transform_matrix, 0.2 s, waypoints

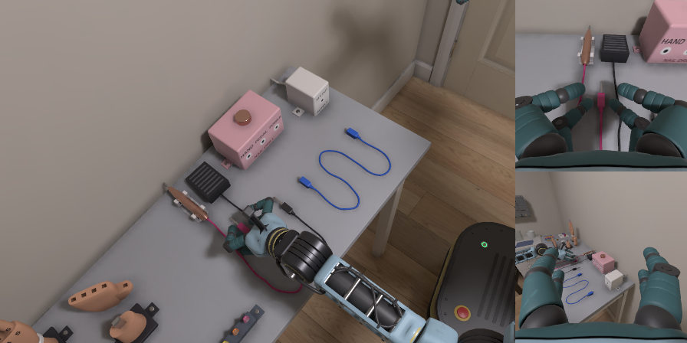R 467 -179 1173, 74 67 -10, 67 -74 -1, 112, tips 19 -66 131, 19 66 131, -19 66 131, -19 -66 131. L 680 318 872, 81 -19 -56, -23 -97 0, 36, tips 19 26 111, 19 -26 111, -19 -19 131, -19 19 131. Base. Camera 363 552 1726, 35 -36 -86, -87 -46 -16
right matrix: 0.076 0.673 0.736 0.467 0.061 -0.740 0.670 -0.179 0.995 -0.006 -0.097 1.173; gripper: 0.112; thumb: 0.019 -0.066 0.131; index: 0.019 0.066 0.131; middle: -0.019 0.066 0.131; ring: -0.019 -0.066 0.131
left matrix: 0.546 -0.231 0.805 0.680 -0.129 -0.973 -0.191 0.318 0.827 0.000 -0.562 0.872; gripper: 0.036; thumb: 0.019 0.026 0.111; index: 0.019 -0.026 0.111; middle: -0.019 -0.019 0.131; ring: -0.019 0.019 0.131
base: 0.000 0.000 0.000

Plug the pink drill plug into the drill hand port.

right matrix: 0.076 0.673 0.736 0.467 0.060 -0.740 0.670 -0.179 0.995 -0.007 -0.097 1.173
left matrix: 0.546 -0.229 0.806 0.684 -0.129 -0.973 -0.189 0.317 0.828 -0.001 -0.561 0.859; index: 0.019 -0.026 0.110; middle: -0.019 -0.020 0.131; ring: -0.019 0.020 0.131
